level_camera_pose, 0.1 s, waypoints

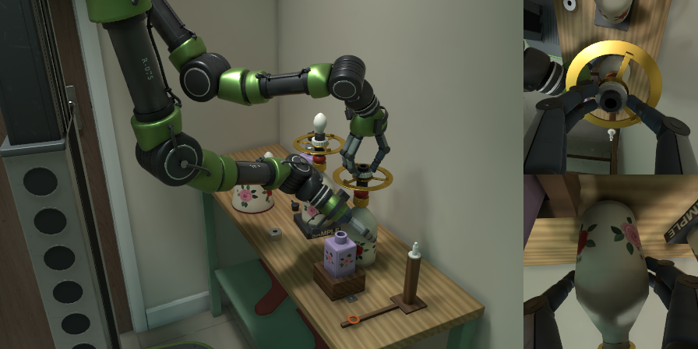R 224 698 1086, 59 73 33, -48 0 88, 84, tips 0 -51 145, 12 51 146, -12 51 147. L 228 529 1088, -6 100 -2, 92 6 38, 35, tips 0 28 145, 12 -24 147, -12 -24 146. Base. Camera 792, -1 44 90, 100 3 0
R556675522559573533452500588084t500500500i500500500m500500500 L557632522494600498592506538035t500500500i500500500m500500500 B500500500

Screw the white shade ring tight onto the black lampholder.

R556675521560573534451500587069t500530496i500475498m500475498 L557633522495600500599505487021t500487497i500511497m500510497
